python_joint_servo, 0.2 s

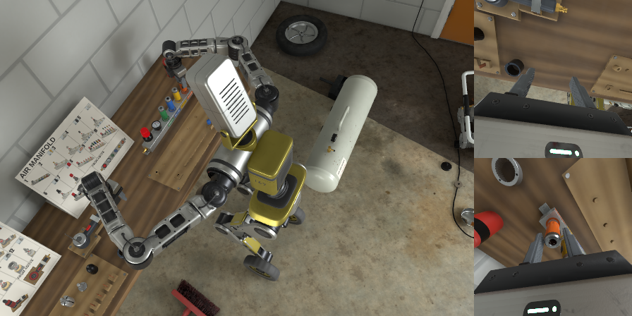R joints 92 44 -86 77 -90 96 -35, 529 -281 901, 0 0 -100, -92 39 0, 38. L joints 122 73 -110 104 101 -98 30, 399 375 957, 0 0 -100, 0 -100 0, 70. Torso joints 316. Base. Camera -395 591 2234, 32 -40 -86, -88 -46 -12
right.servo_j([1.613, 0.776, -1.505, 1.339, -1.568, 1.671, -0.606])
right.gripper.move(0.038)
left.servo_j([2.131, 1.271, -1.919, 1.813, 1.770, -1.716, 0.527])
left.gripper.move(0.070)
torso.move(0.316)
base.move(0.000, 0.000, 0.000)

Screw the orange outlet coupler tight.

right.servo_j([1.608, 0.777, -1.497, 1.340, -1.572, 1.673, -1.059])
right.gripper.move(0.000)
